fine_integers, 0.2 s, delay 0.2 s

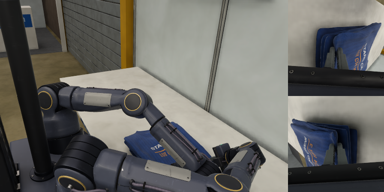R 588 -152 78, 0 70 -71, 0 -71 -70, 6. L 389 -151 79, 0 71 -71, 1 71 71, 6. Base. Camera -21 -642 733, 44 78 -44, 88 -48 3
58828,-15221,7840,-23626,52,-44,592,38935,-15108,7866,136,29009,12024,563,0,0,0

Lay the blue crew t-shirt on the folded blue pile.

58864,-15435,8286,-23810,70,-14,2792,38970,-15310,8282,107,29105,11675,2763,8,-27,-3
